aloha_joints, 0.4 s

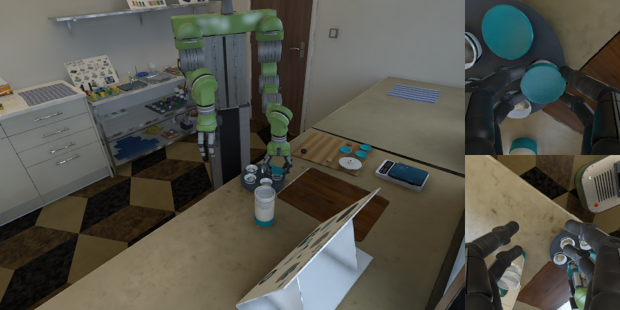R joints 2 14 92 12 106 164 -53, 561 -216 235, -1 0 -100, -92 40 1, 57, tips 18 -37 146, 18 36 147, -18 36 147, -18 -36 147. L joints -16 5 59 45 127 139 30, 547 67 60, 0 0 -100, 38 92 0, 39, tips 19 28 146, 18 -28 146, -18 -28 145, -18 29 146. Torso joints 754. Base. Camera 1434 -332 759, -82 19 -54, 25 97 -5
[-0.272, 0.087, 1.028, 0.778, 2.217, 2.422, 0.527, 0.31, 0.019, 0.028, 0.146, 0.018, -0.028, 0.146, -0.018, -0.028, 0.145, -0.018, 0.029, 0.146, 0.040, 0.246, 1.600, 0.212, 1.843, 2.870, -0.929, 0.45, 0.018, -0.037, 0.146, 0.018, 0.036, 0.147, -0.018, 0.036, 0.147, -0.018, -0.036, 0.147, 0.754, 0.000, 0.000, 0.000]

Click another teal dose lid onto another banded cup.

[-0.272, 0.088, 0.960, 0.809, 2.265, 2.356, 0.575, 0.19, 0.019, 0.002, 0.136, 0.019, 0.009, 0.130, -0.017, 0.009, 0.129, -0.017, -0.008, 0.130, 0.039, 0.248, 1.597, 0.213, 1.843, 2.869, -0.928, 0.45, 0.018, -0.037, 0.146, 0.018, 0.036, 0.147, -0.018, 0.037, 0.147, -0.018, -0.036, 0.147, 0.754, 0.000, 0.000, 0.000]
